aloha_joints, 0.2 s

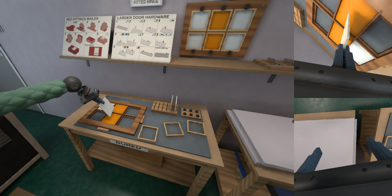R joints -59 85 81 126 101 -109 33, 484 -559 286, 0 0 -100, 0 100 0, 110. L joints 78 77 -79 117 93 -56 48, 720 376 143, 39 -43 -81, -7 87 -49, 3. Torso joints 445. Base. Head 6 32. Camera 146 9 566, 84 9 -53, 10 -99 0
[1.368, 1.337, -1.377, 2.043, 1.622, -0.972, 0.844, 0.03, -1.022, 1.487, 1.410, 2.195, 1.766, -1.905, 0.577, 1.00, 0.445, 0.000, 0.000, 0.000, 0.103, 0.559]

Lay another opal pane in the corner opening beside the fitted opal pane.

[1.327, 1.423, -1.357, 2.023, 1.724, -0.923, 0.737, 0.00, -1.021, 1.489, 1.410, 2.194, 1.766, -1.905, 0.578, 1.00, 0.445, 0.000, 0.000, -0.001, 0.103, 0.559]
